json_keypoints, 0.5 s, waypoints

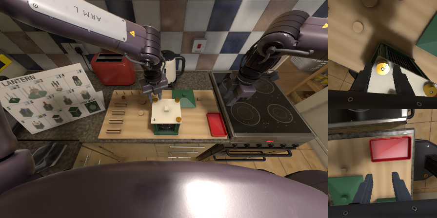R 434 -298 223, 0 0 -100, -100 0 0, 34. L 464 42 199, 0 0 -100, 39 -92 0, 38. Base. Head 0 57. Camera 126 -2 628, 54 0 -84, 0 -100 0
{"right": {"points": [434.7, -298.3, 343.4, 461.3, -297.9, 223.3, 407.5, -298.2, 223.5]}, "left": {"points": [463.7, 41.4, 318.9, 474.7, 15.3, 198.7, 452.4, 68.4, 199.0]}, "base": [0.0, 0.0, 0.000], "head": [0.001, 0.999]}

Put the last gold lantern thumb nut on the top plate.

{"right": {"points": [434.1, -298.3, 343.6, 460.6, -297.9, 223.6, 406.9, -298.1, 223.7]}, "left": {"points": [497.8, 96.8, 319.6, 520.9, 80.8, 199.5, 473.7, 113.7, 199.8]}, "base": [-0.1, 0.0, 0.000], "head": [0.004, 0.998]}
